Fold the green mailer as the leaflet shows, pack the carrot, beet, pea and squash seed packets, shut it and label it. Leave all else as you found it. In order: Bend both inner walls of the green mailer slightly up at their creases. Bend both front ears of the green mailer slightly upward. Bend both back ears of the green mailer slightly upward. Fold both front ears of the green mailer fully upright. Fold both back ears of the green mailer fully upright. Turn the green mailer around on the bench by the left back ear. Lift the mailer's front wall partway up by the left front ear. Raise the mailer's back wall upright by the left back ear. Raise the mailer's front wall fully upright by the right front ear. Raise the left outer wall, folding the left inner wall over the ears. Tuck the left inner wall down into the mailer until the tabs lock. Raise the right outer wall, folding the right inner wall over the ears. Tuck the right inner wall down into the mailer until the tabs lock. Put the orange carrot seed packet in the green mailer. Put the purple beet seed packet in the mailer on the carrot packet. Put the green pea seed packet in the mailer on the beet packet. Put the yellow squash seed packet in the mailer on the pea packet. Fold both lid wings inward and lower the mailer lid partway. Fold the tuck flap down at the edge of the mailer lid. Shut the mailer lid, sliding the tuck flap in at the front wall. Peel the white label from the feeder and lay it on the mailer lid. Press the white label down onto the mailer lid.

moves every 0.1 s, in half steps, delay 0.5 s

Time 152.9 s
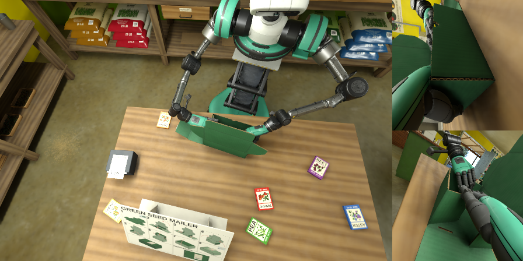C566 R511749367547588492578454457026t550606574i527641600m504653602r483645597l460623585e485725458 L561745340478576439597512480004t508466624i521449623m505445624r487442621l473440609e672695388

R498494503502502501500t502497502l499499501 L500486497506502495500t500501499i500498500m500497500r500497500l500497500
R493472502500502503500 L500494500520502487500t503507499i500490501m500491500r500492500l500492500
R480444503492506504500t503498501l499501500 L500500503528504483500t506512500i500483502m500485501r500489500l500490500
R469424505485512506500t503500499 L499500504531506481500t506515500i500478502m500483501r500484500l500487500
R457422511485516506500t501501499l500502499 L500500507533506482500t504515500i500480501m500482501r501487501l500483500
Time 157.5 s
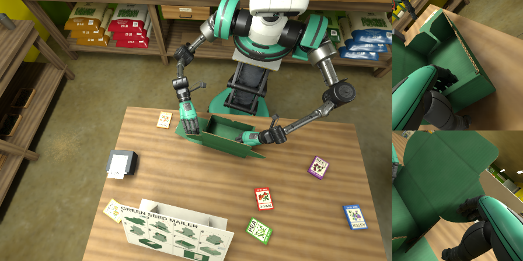C566 R492720354511591459523458412078t515502625i521594626m504595625r488595621l472596606e475720472 L561747345504600498596496471060t514490624i521413626m504416625r487416621l472414609e652690377

R447524548520518480500t500509500i500489500m500488500r500488500l500489500 Li500499500
R443526550522522477500t500510500i500488500m500488500r500488500l500496500 Li500501501m501499502
R443526553522522477500t500509500i500494500m500493500r500495500l500496500 Li500502501
R443526553521522475500t500503500i500495500m500495500r500495500 Li500503501m501499502
R442526552522522477500t500504500m500497500e496494539
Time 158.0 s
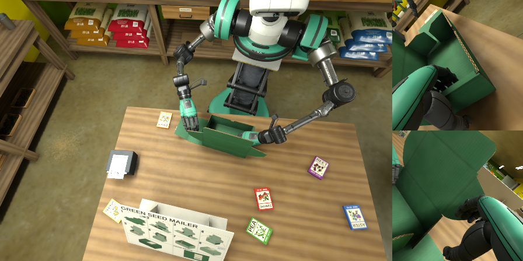C566 R491720360513591462518460410060t515510625i521583626m504586625r487585621l473582610e474720475 L561747345504600498596496471061t514490624i521411625m504416625r487416621l472414609e652690377

R443528550522522477500t500503499i500496499 Li500504500
R445530551521522478500t500512497i500494498m500496499 Li500505500
R447534548520520480500t500501500i500501500m500499500 Li500506500
R463544533516514485500
R484556515510508490500 Li500507500
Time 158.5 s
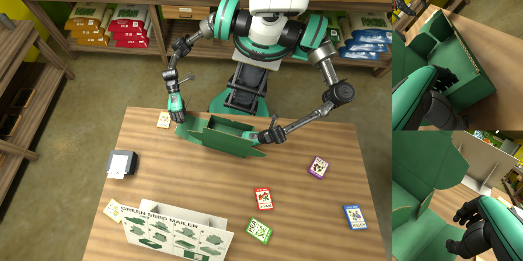C566 R475727376528593476490478403035t515521625i521570626m504572625r487571621l473573609e471718489 L560747345503600498596496471060t514490624i521412625m504417625r487416621l472414609e652690377

R500558503 Li500508500
R510552497 Lm500497501
R522534491 Li500509500m500496501
R528514486
R527502487 Li500510500
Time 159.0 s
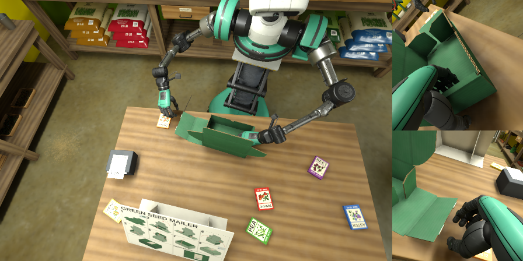C566 R465736386540591485474495404030t515525624i521569625m504569625r487570621l473572609e471717495 L560747345503600498596496471059t514490624i521413625m504418625r487416621l472414609e652690377

R520500490498500499500 Lm501495501
R518494493499500494500 Li500511500
R519492491499500492500 Li500512500
R524492488i501500500
R531500485 Li500513500m500495501
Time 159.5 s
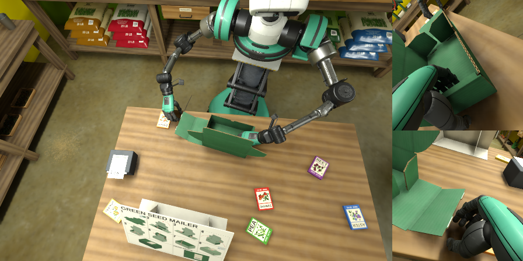C566 R470745385540590485473496404031t515524625i521570625m504570625r487570621l473572609e474720496 L560747345503600498596496471058t514490624i521414625m504418625r487416621l472414609e652690377

R536506485
R536506485 Li500513500
R524504491 Li500514500m500495501
R509502494
Li500514500m499495502
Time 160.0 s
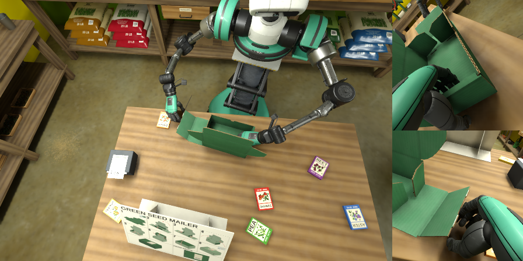C566 R475744383544588484473496404031t515524625i521570625m504570625r487570621l473572609e475722495 L560747345503600499596496471058t514490624i521414625m505418625r487416621l472414609e652690377

Li500514499
Ri500499500 Lm499496501
hold
Li501497500
Li501491501m500499502
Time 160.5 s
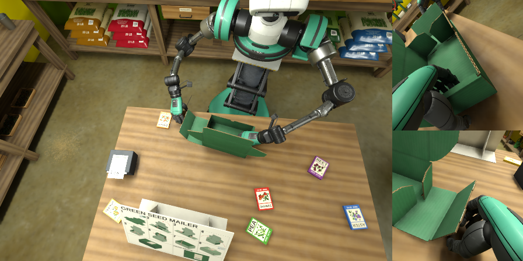C566 R481744381544588484473496404031t515524625i521570625m504570625r487570621l473572609e476723494 L560747345503600499596496471058t514490624i521417626m504416625r487416621l472414609e652690377

R501502496 Li501488500m500500502
Li500488500
Ri500501500 Li500488500m500502502
R500500497 Li500490501m500502503
R506500489500498503500i499501500 Lm500503503
R515498476501494506500
